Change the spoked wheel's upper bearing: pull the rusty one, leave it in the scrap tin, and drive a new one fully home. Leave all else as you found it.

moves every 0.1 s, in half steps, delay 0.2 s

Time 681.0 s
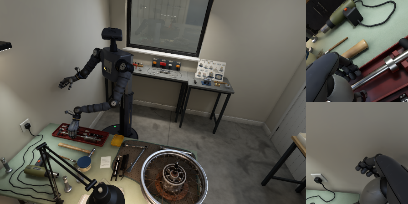C533 R319707590481557420403500523078t515500624i521593626m504593625r488594622l472595607e326718687 L354784520500600500515500599032t515477624i521430626m504430626r487429622l473428609e436720564

L502464499
L502450499
L510440499
L522436497
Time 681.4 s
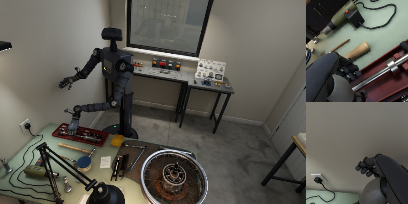C533 R319707590481557420403500523078t515500624i521593626m504593625r488594622l472595607e326718687 L354780520500600500515500599032t515477624i521430626m504430626r487429622l473428609e437720563

L544446494e547496478
L566460489e568496477
L592478484e591498482
L610490482e608494488
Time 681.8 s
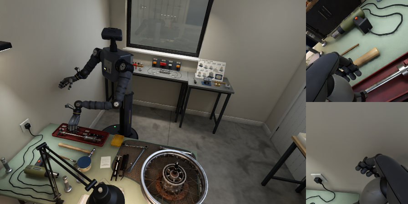C533 R319707590481557420403500523078t515500624i521593626m504593625r488594622l472595607e326718687 L359767520499600500515500599032t515476624i521430626m504430626r487429622l473428609e444719559

L620494481e617486491
L622494481e618476495
L622496481e619466496
L620496481e615454498
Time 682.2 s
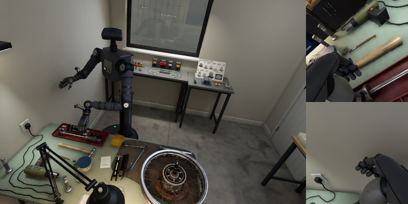C533 R319707589481557420403500523078t515500624i521593626m504593625r488594622l472595607e326718687 L383763516499600500515500599032t515476624i521430626m504430626r487429622l473428609e467718556

L620494481e614442500
L622494481e610428501
L622496481e602414502
L618500482e590402500
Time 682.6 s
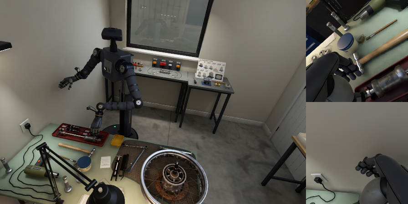C533 R319707589481557420403500523078t515500624i521593626m504593625r488594622l472595607e326718687 L410762511499600500515500599032t515476624i521430626m504430626r487429622l473428609e493707556

L608506483
L598512484
L580518486
L558520491
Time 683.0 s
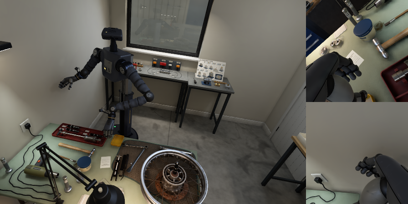C533 R319707590481557420403500523078t515500624i521593626m504593625r488594622l472595607e326718687 L436762507499600500515500599032t515476624i521430626m504430626r487429622l473428609e513687556

L539518496
L522514497
L510506499
hold
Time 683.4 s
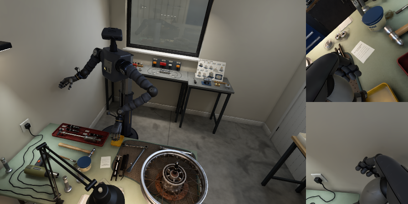C533 R319707590481557420403500523078t515500624i521593626m504593625r488594622l472595607e326718687 L450766505499600500515500599032t515476624i521430626m504430626r487429622l473428609e518676556

L500500500
hold
hold
hold
hold
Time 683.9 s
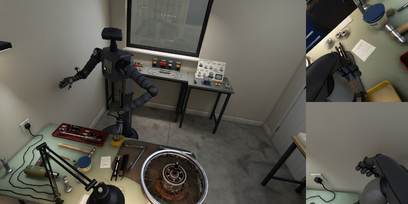C533 R319707589481557420403500523078t515500624i521593626m504593625r488594622l472595607e326718687 L451767505500600500515500599032t515476624i521430626m504430626r487429622l473428609e518676556

L500502500
hold
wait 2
L496504508500498500500
L495512516500496500500
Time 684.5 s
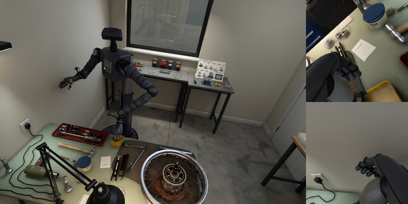C533 R319707589481557420403500523078t515500624i521593626m504593625r488594622l472595607e326718687 L451767505500600500515500599032t515476624i521430626m504430626r487429622l473428609e518676556

L490522528500494500500
L486532540500492500500
L484540547500490500500
L483542546500492500500
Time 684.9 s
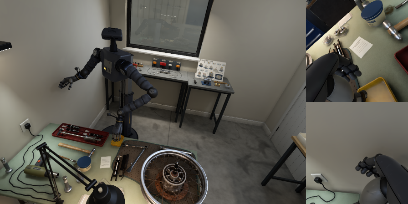C533 R319707589481557420403500523078t515500624i521593626m504593625r488594622l472595607e326718687 L449771509500600500512500599032t515476624i521430626m504430626r487429622l473428609e518681558

L485542537500494500500e488548527
L489540525500494500500e486540521
L492536513e487534517
L494530506
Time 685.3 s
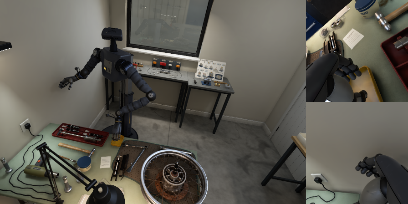C533 R319707590481557420403500523078t515500624i521593626m504593625r488594622l472595607e326718687 L446780519500600500506500600032t515476624i521430626m504430626r487429622l473428609e516693566

L492522501
L487516500
L484510503
L480504504
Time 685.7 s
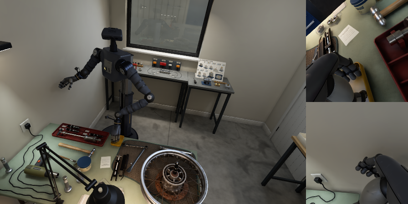C533 R319707590481557420403500523078t515500624i521593626m504593625r488594622l472595607e326718687 L444786519499600500505500600032t515476624i521430626m504430626r487429622l473428609e513699568

L480500502
L480500502
L482500504
L486500503
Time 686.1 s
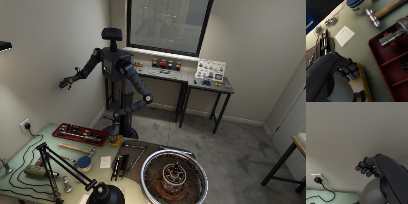C533 R319707590481557420403500523078t515500624i521593626m504593625r488594622l472595607e326718687 L440787520500600500505500600032t515476624i521430626m504430626r487429622l473428609e511703569

L490500501
L494500502
L498498501
L504494499
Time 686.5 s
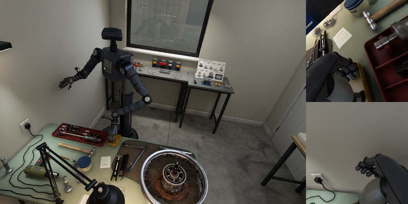C533 R319707589481557420403500523078t515500624i521593626m504593625r488594622l472595607e326718687 L437787521500600500505500600032t515476624i521430626m504430626r487429622l473428609e509705570

L508480497
L508468499
L506452500
L504440501e520460479
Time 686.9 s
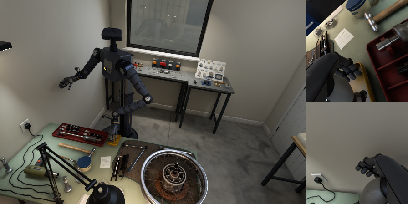C533 R319707589481557420403500523078t515500624i521593626m504593625r488594622l472595607e326718687 L438785521499600500505500600032t515476624i521430626m504430626r487429622l473428609e510704569

L502440499e517458475
L502446499
L500460500
L500476500
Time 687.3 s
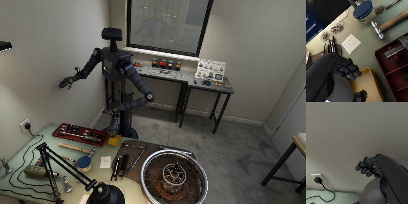C533 R319707590481557420403500523078t515500624i521593626m504593625r488594622l472595607e326718687 L439772520499600500505500600032t515476624i521430626m504430626r487429622l473428609e514696565

L500490500
hold
hold
L500488500
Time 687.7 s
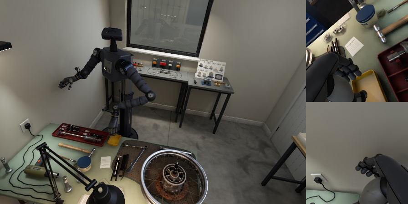C533 R319707590481557420403500523078t515500624i521593626m504593625r488594622l472595607e326718687 L439767520500600500505500600032t515476624i521430626m504430626r487429622l473428609e515692563

L501472502
L498452501500502500500
L496436501499504498500
L489430504499516492500
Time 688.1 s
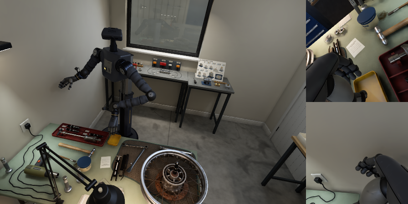C533 R319707589481557420403500523078t515500624i521593626m504593625r488594622l472595607e326718687 L439763521499600500505500600032t515476624i521430626m504430626r487429622l473428609e516690562

L477434508499530484500
L460446511498550475500
L446462516498566467500
L437474519496576463500
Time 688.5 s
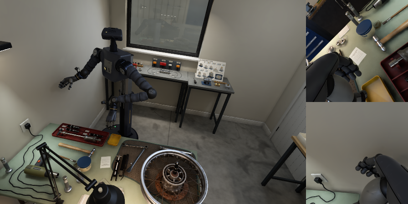C533 R319707590481557420403500523078t515500624i521593626m504593625r488594622l472595607e326718687 L436750521506600499517500599032t515476624i521430626m504430626r487429622l473428609e516681556

L433478520494582462500
L431480521487586462500
L431480521484588463500
L430478519482586466500
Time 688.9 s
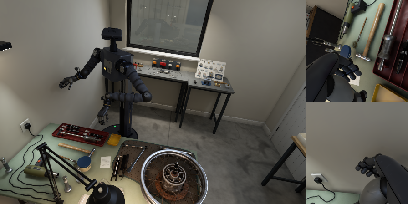C533 R319707589481557420403500523078t515500624i521593626m504593625r488594622l472595607e326718687 L422742525531593482572490569032t515476624i521430626m504430626r487429622l473428609e507687550

L430476519479586467500
L430474519475586468500
L430474517471584470500
L430472517467584471500
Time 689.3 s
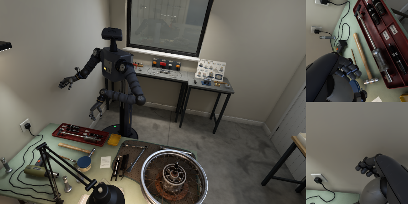C533 R319707589481557420403500523078t515500624i521593626m504593625r488594622l472595607e326718687 L407737528531579446595473514032t515476624i521430626m504430626r487429622l473428609e495693545

L432470516463584472500
L432470516460582473500
L430468517458580474500
L430466519454578475500
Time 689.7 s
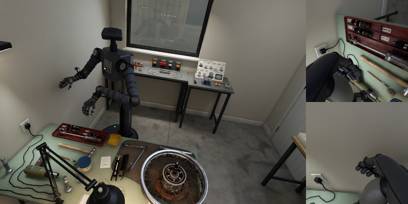C533 R319707589481557420403500523078t515500624i521593626m504593625r488594622l472595607e326718687 L390729531501556417579449467032t515476624i521430626m504430626r487429622l473428609e483694540

L430466519453578478500
L430466519449576479500
L431464521447574480500
L434462522442574479500
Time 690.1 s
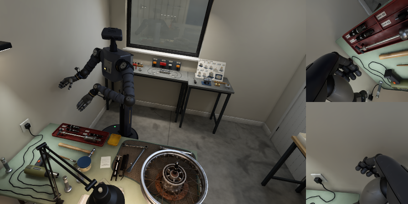C533 R319707590481557420403500523078t515500624i521593626m504593625r488594622l472595607e326718687 L372721535456528415542422453032t515476624i521430626m504430626r487429622l473428609e473692535

L434462524441570482500
L442468521447562486500
L453472518456552487500
L466478513468536492500
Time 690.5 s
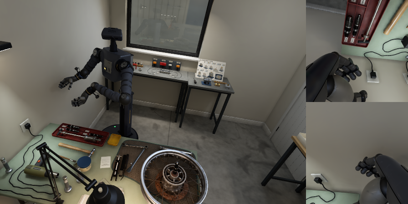C533 R319707590481557420403500523078t515500624i521593626m504593625r488594622l472595607e326718687 L356712541419505442509403479032t515476624i521430626m504430626r487429622l473428609e465686531

L479486507479522494500
L491494503491510497500
hold
hold
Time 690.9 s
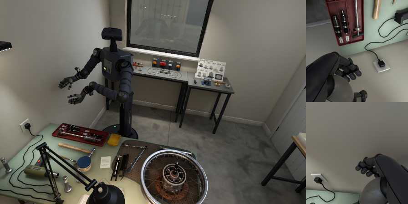C533 R319707589481557420403500523078t515500624i521593626m504593625r488594622l472595607e326718687 L349708544407500463500400500032t515476624i521430626m504430626r487429622l473428609e461681528

hold
B497500496
B493500490
B488500483
L502498506 B483500476
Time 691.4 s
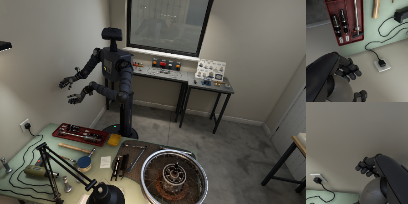C533 R319707591480558421403500524078t515500624i521593626m504593625r488594622l472595607e327718688 L348708545407500464500400500032t515476624i521430626m504430626r487429622l473428609e461680528

R502498506 B478501468
L501498504 B474501462
B470501457
L501498502 B465502452
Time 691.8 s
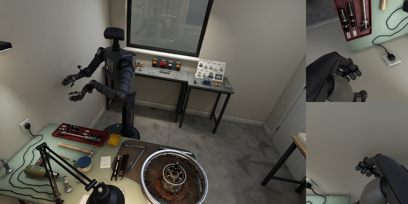C533 R319707606474558423405500532078t515500624i521593626m504593625r488594622l472595607e334718700 L345708558404500472500400500032t515476624i521430626m504430626r487429622l473428609e456681532

L501498502 B461502445
R501498504 B458502441
B455503437
L503500501500502500500 B452503431
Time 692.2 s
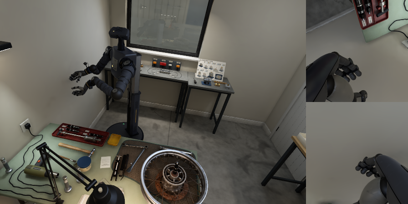C533 R325707635462557427411500546078t515500624i521593626m504593625r488594622l472595607e353718724 L342708584401500487500400500032t515476624i521430626m504430626r487429622l473428609e448681539

B449503429
B447504426
L502498499 B445504422
B444504421
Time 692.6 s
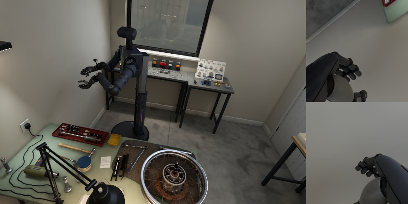C533 R339707672447557437423500564078t515500624i521593626m504593625r488594622l472595607e385718752 L345708618400500510500400500032t515476624i521430626m504430626r487429622l473428609e439680551

B443505420
B442505418
R502500499 B442505420
B442505421
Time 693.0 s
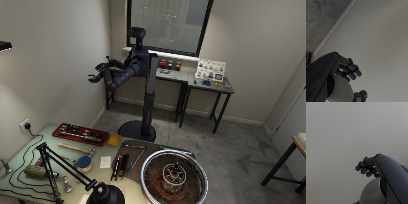C533 R365707710433557453442500582078t515500624i521593626m504593625r488594622l472595607e429718776 L357708657406500535500400500032t515476624i521430626m504430626r487429622l473428609e432680568

B443505421
B444505423
B446504425
B448504428
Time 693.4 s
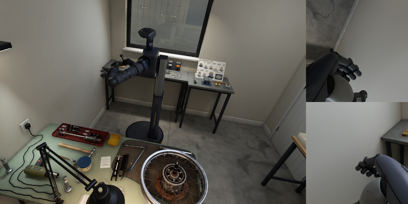C533 R401707741423557471465500594078t515500624i521593626m504593625r488594622l472595607e480718789 L380708691418500557500400500032t515476624i521430626m504430626r487429622l473428609e429680586

B450504430
B453504434
B456504439
R497500497 B459503444
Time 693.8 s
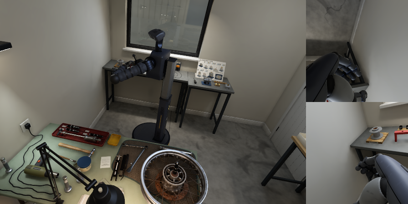C533 R438707760419557489487500599078t515500624i521593626m504593625r488594622l472595607e527718788 L406708716433500574500400500032t515476624i521430626m504430626r487429622l473428609e431680603

B463503450
B467502456
L497502499 B471502463
L497502499 B475502469
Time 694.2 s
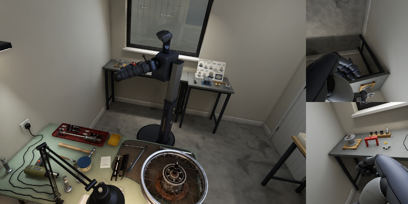C533 R466707768418557502503500600078t515500624i521593626m504593625r488594622l472595607e563718780 L428708729446500584500400500032t515476624i521430626m504430626r487429622l473428609e435680616

L497500499 B480501475
L497500499 B485501483
R496500499 L495500497500498500500 B490501488
L496502499 B495501493
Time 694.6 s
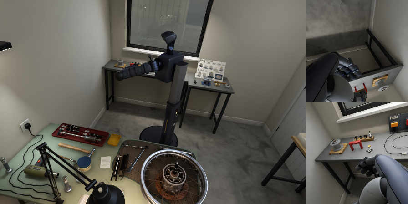C533 R488707770419557512515500599078t515500624i521593626m504593625r488594622l472595607e584718772 L446708737456500590500400500032t515476624i521430626m504430626r487429622l473428609e439680623

B497501499
B493501507
B484501518
B475500532
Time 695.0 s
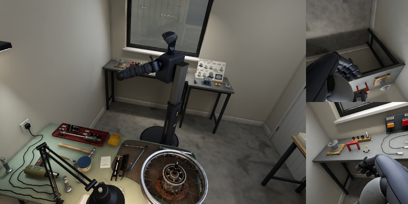C533 R491707770419557513516500599078t515500624i521593626m504593625r488594622l472595607e589718769 L448708736456500590500400500032t515476624i521430626m504430626r487429622l473428609e440681624

R506494492 L508494491 B467499548
R503496491 B459498560
R500498494 L500498494 B452497567
B446496573
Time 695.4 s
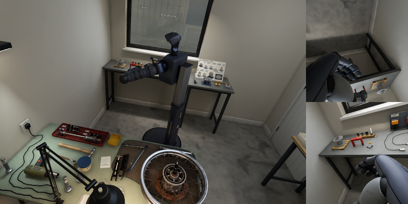C533 R492707756418557506507500600078t515500624i521593626m504593625r488594622l472595607e590718764 L452708719449500586500400500032t515476624i521430626m504430626r487429622l473428609e451680609

R504498499 L504498499 B441495578
B438494581
R504498499 B435494583
L502498499 B434493582
